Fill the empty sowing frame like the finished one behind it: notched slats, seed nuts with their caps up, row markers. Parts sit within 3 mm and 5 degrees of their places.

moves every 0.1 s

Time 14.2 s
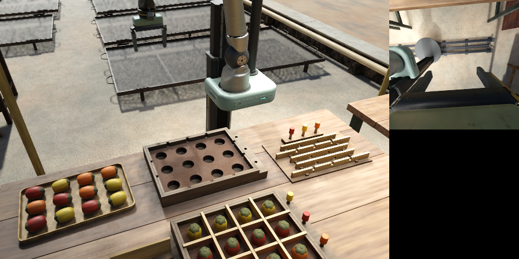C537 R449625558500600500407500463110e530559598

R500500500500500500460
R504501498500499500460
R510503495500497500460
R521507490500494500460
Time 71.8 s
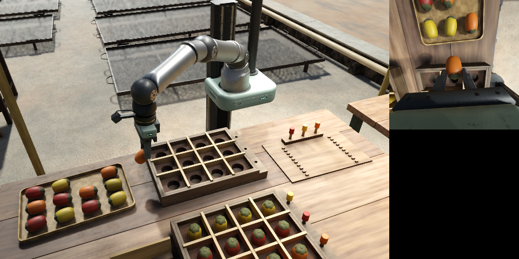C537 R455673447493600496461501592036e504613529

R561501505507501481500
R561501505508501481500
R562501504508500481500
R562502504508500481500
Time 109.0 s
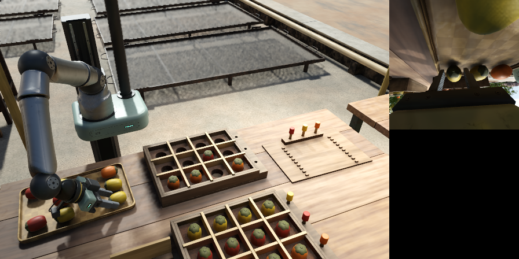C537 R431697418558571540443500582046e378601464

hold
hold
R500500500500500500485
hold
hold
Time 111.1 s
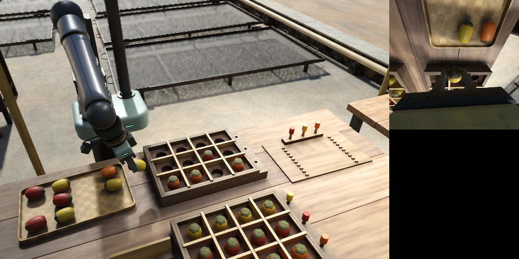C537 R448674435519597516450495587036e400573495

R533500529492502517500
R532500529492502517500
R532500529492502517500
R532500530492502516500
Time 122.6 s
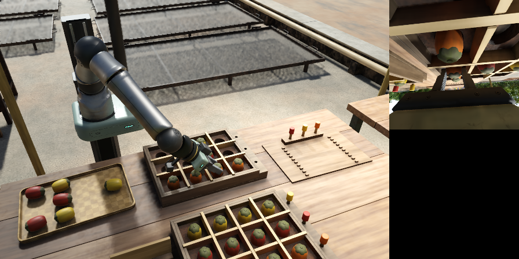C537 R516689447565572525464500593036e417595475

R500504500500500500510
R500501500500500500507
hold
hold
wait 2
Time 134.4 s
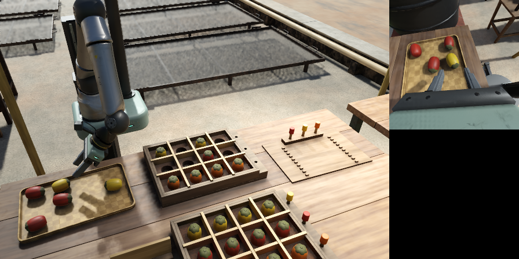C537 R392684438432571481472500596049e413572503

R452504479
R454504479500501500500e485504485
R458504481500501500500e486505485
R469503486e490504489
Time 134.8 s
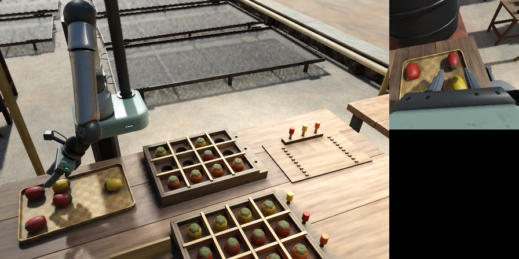C537 R375686430432571482474499597049e407574496

R481501492
R491500497
hold
R500500500
hold
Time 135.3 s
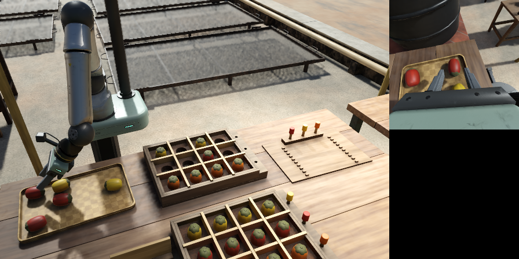C537 R370686427432571482474500597049e405574495

R500501499500501500500
R498506499
R494512498
R492519498
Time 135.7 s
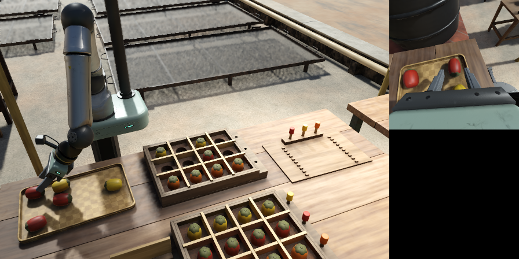C537 R368689427432571483475500597049e406576492

R491523498500501500500
R493520498
R496514499
R499507500
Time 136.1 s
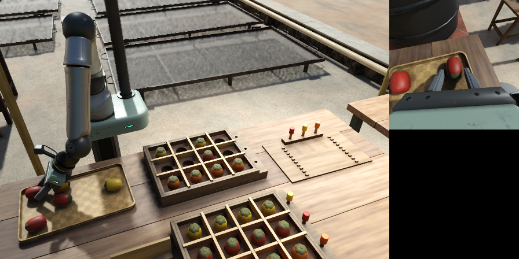C537 R365697426432571483476500597049e408581486

hold
hold
R500500500500500500482
hold
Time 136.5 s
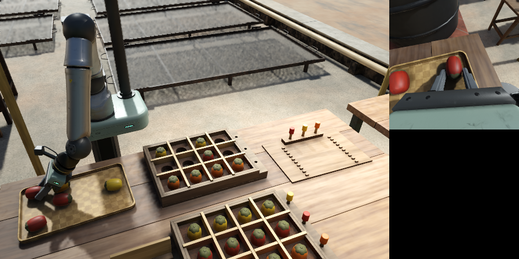C537 R365698426432571483476500597036e408581486

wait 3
R500500500500500500494
hold
hold
R500492500
R501483500500500498500
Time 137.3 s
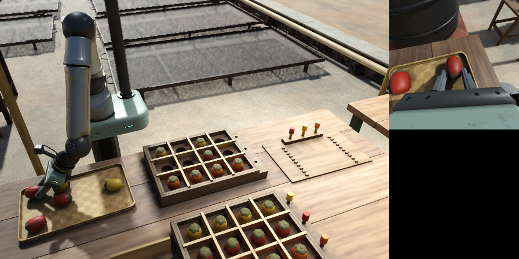C537 R366695426432571483476500597036e408580487

R504472501502500493500
R509463502504499488500
R518461504504499484500
R528465506505499482500
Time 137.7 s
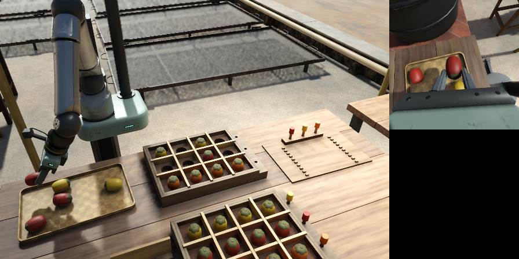C537 R372680427447584487474499597036e398570499

R538474508506499482500
R544483510506499482500
R547492510506499482500
R548498510506499481500
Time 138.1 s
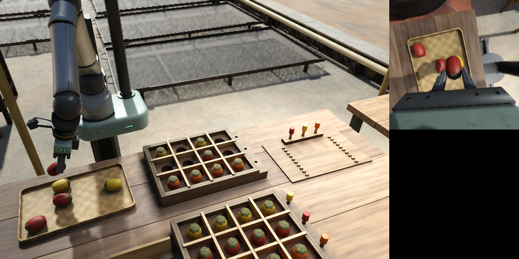C537 R390674432472596494472498596036e393565508

R549500510506499481500
R549501511505499481500
R549501511505499482500
R549501511506499482500
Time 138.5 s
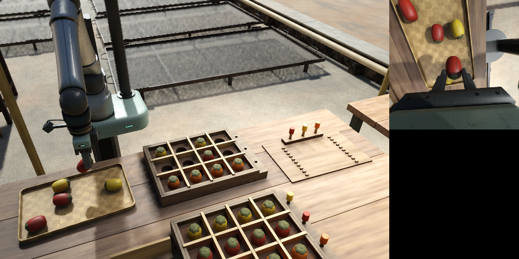C537 R412673437499600502470498595036e392565509

R549501511506499481500
R549501511506499481500e494503492
R549501510506499481500
R548501510506499481500
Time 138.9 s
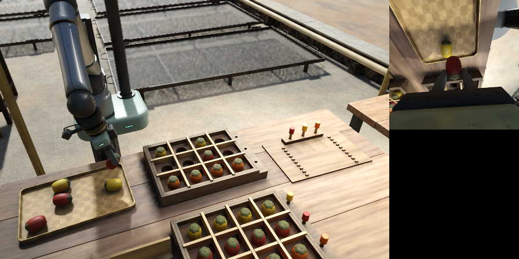C537 R430673441523597510467498595036e390566506

R549501511506500481500
R549502511506500481500
R548502511506499481500
R548502511506499482500
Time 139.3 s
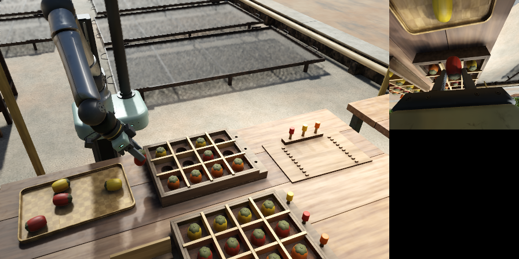C537 R454673447551584520465499594036e390569500

R547503511505499483500
R543505510505499484500
R531506507504500489500
R520507504502500495500
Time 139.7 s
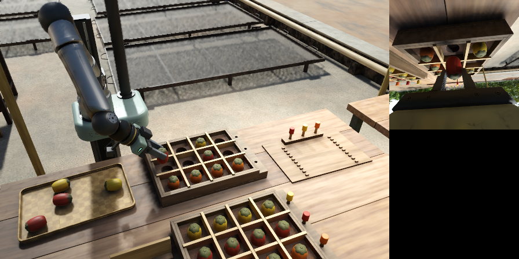C537 R470675451566571525464500593036e390574491

R510505503
hold
hold
hold
R500508501
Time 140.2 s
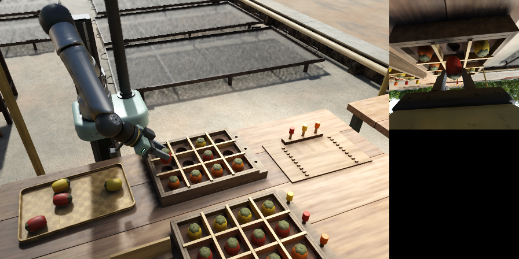C537 R472676451566571526464500593036e391575490

R500517501500500501500
R500525500
R500529500
R500524500
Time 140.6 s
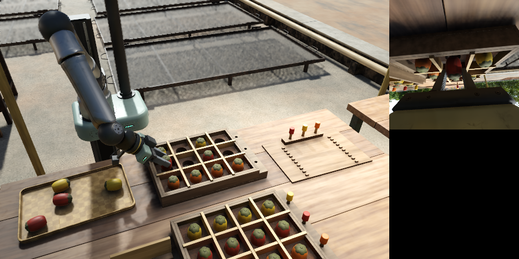C537 R472684451565571526464499593036e391580484

R500515500499500501500
R499508500
R500504500500500500510
R500501500500500500507
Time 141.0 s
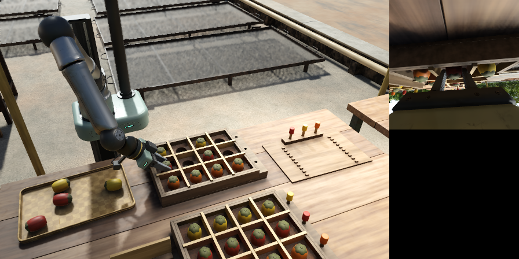C537 R472691451565572525464500593046e391582481

hold
hold
hold
hold
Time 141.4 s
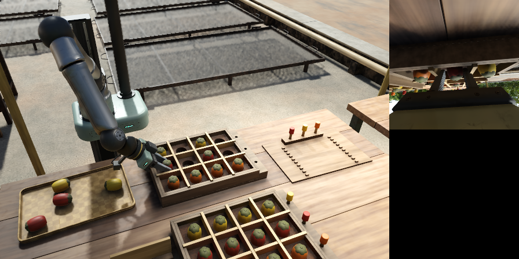C537 R472691451565572525464500593043e392582481

hold
hold
hold
hold
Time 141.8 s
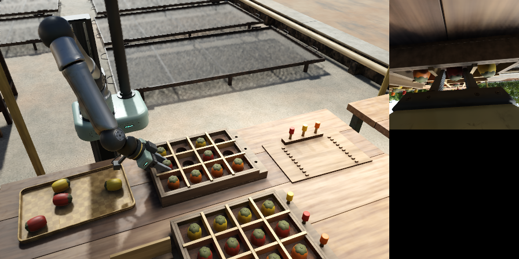C537 R472691451565572525464500593043e392582481

hold
hold
hold
R500493500e496497503
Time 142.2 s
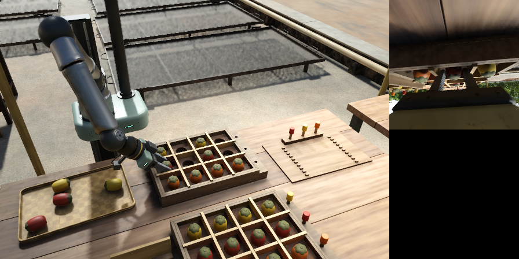C537 R472691451565572525464500593043e392582481

R498485500
R490477497500501500500
R479474493501502500500
R465484488501504499500
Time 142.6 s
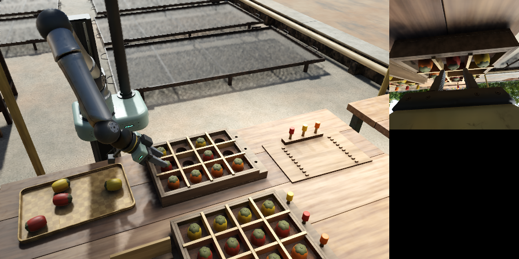C537 R467682450565572524466500594043e389577487

R454497484500505499506
R449504483500504500500
R449506483500504500500
R449508483500505499500
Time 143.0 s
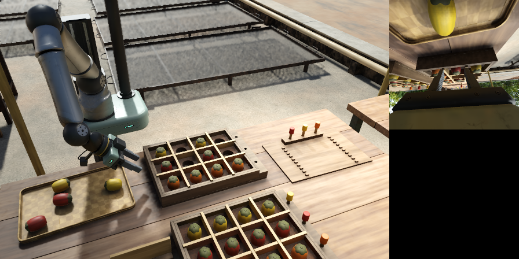C537 R446682442567571520472500596049e380576489

R449509484500505499500
R452508485500504500500
R456508485500504500500
R467506489500503500500
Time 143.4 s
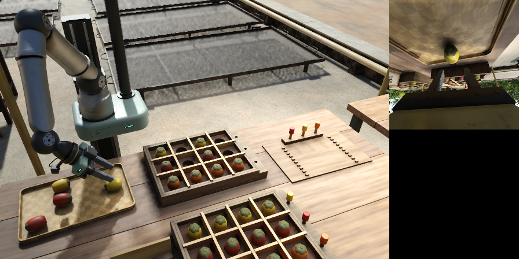C537 R427685436569571515478500598049e371578487

R479503493
R491501497
R497501499
hold
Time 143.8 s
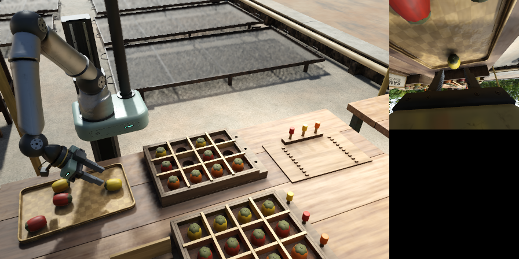C537 R419686433569571514480500598049e369579486

hold
R504506501
R507512501
R509519502
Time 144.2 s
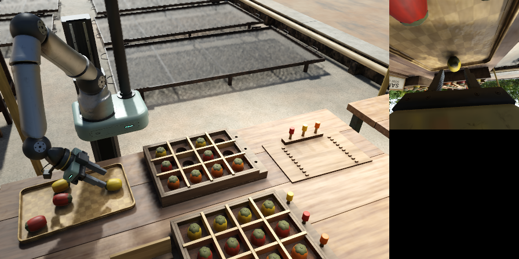C537 R421690433569571514480500598049e369580485

R509523502e496512487
R507520502
R504513500
R502507500
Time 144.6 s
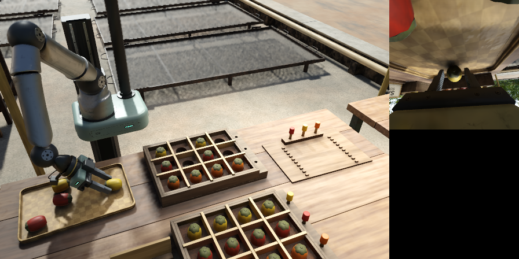C537 R424698434569571514480500598049e368585480

hold
hold
R500499500500500500482
hold
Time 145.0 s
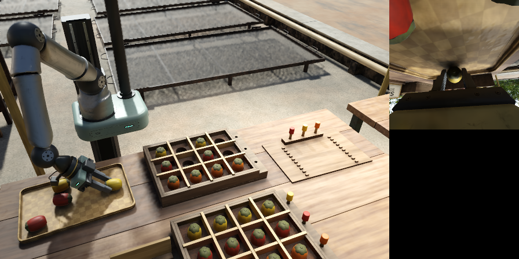C537 R424698434569571514480500598036e368585480

R500500500
hold
R500500500500500500494
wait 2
R500493500500500501500
R501485500500500503500
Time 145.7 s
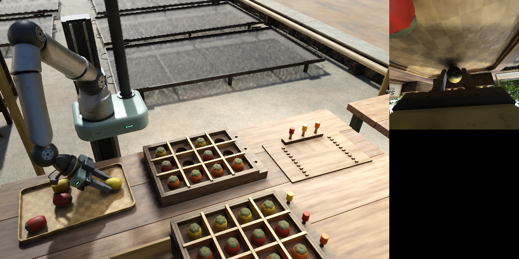C537 R424696434569571514480500598036e368584480

R502476501498500508500
R503470502496499514500
R507467506495498517500
R511469508495498518500
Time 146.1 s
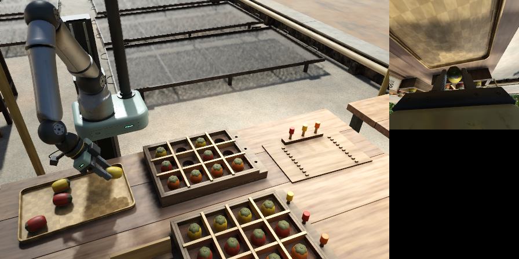C537 R426683436552585510478502598036e379573493

R515473511495499518500
R520476514496499518500
R524482516496498518500
R526487517495498518500
